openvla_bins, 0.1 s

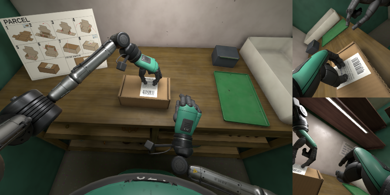R 128 9 496, 9 -54 84, 24 -80 -55, 5, tips 15 32 124, 16 61 126, 7 44 75, -10 40 66, -22 39 60. L 17 -72 598, 4 57 82, -100 -3 6, 24, tips 16 -28 124, 23 -66 125, 6 -67 126, -10 -40 66, -21 -39 60. Base. Head 3 50. Camera 541, 0 -58 -82

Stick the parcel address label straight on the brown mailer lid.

129 128 128 126 128 129 13 128 128 128 128 128 128 128 128 128 128 128 128 128 128 128 128 125 122 128 128 128 64 128 128 128 128 128 128 128 128 128 128 128 128 128 128 128 128 128 128 128 128
